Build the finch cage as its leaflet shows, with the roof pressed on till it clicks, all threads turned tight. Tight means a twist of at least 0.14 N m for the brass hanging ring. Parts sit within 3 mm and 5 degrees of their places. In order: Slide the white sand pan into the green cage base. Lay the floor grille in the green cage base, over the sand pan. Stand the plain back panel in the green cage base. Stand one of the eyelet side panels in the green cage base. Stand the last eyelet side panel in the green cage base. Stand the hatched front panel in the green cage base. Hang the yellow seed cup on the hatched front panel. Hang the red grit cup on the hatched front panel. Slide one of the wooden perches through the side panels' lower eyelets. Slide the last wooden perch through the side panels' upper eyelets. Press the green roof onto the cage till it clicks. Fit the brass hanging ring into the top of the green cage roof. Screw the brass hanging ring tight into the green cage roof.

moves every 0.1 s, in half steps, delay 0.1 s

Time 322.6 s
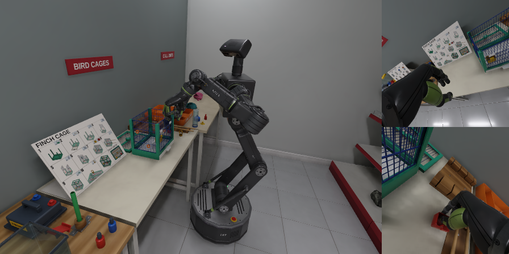C524 R462671601502600499403502526000t515539624i517552625m506543569r490540562l479540556e514594661 L485591459500600500600500497023t515472624i523435626m506434625r490460566l479462559e569576424

R495480495500480500500m500500497r500500497l501501498
R492490492500468500500t501509497m500500497r500500497l500501498
R492498492500464500500
R494498492498462500500m500500497r500501498l500500498e502482509
R496498493498462500500
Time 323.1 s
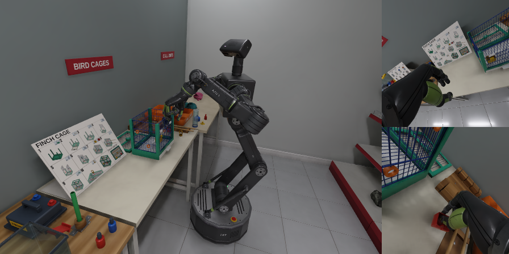C524 R460668598502600500400502499000t515539624i517552625m506543565r491540558l479541553e514590664 L485590459500600500600500497023t515472624i523435626m506434625r490460566l479462559e569576424

R497498493500462500500
R500498492500464502500m500501499r499501499l500501499
R501498494498464500500
R503498497498462500500
R503498497500462500500t502509497m500501500r500502499
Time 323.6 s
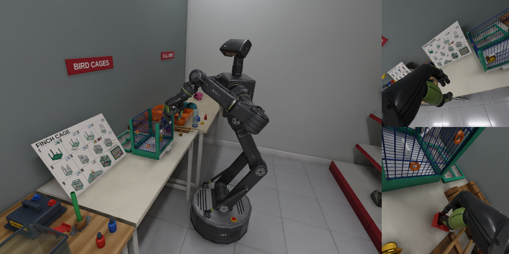C524 R459668596502600500406502465000t515539624i517552625m506544563r490542556l478542551e515586666 L485591459500600500600500497023t515472624i523435626m506434625r490460566l479462559e569576424

R503500495500464500500e491474496
R504498493498462500500
R504498493498462500500
R503498495500464500500
R505498497500464500500e478462478
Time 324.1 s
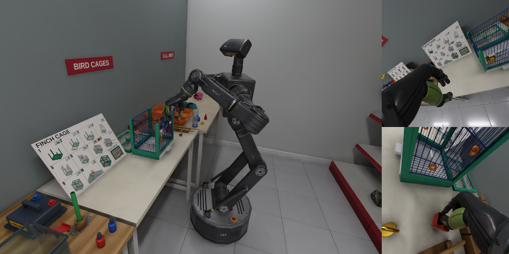C524 R459669594502600501424502435000t516539624i517552625m506545563r490543556l478542551e512579664 L485591459500600500600500497023t515472624i523435626m506434625r490460566l479462559e569576424

R506498499500462500500e480464479
R506498499500462500500e487480485
R506498499500464500500e499508498
R508498500500464500500
R512502501499462498500
